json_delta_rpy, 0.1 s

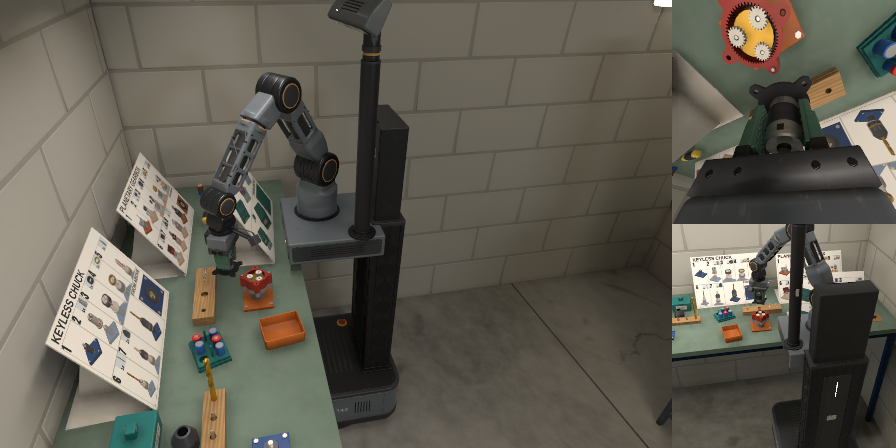R 361 266 151, 1 0 -100, 35 94 0, 36. Base. Camera 253 1312 915, -16 -83 -54, -98 19 1

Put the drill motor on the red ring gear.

{"arm": {"position": {"x": -17.0, "y": 0.8, "z": 3.1}, "rotation": {"roll": -0.2, "pitch": 0.1, "yaw": -5.4}, "grip": 0.00}}
